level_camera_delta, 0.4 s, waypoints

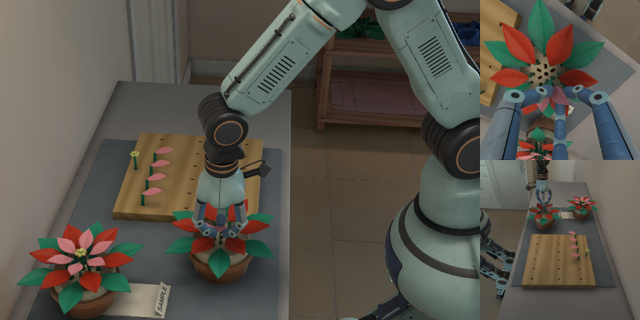R -20 832 926, -1 100 5, -4 5 -100, 17, tips 0 -21 145, 12 7 145, -13 8 145. Base. Camera 976, 1 59 81, 100 -2 0

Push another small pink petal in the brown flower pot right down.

R499506498501500499483t500510496i490494495m510493493 B500500500
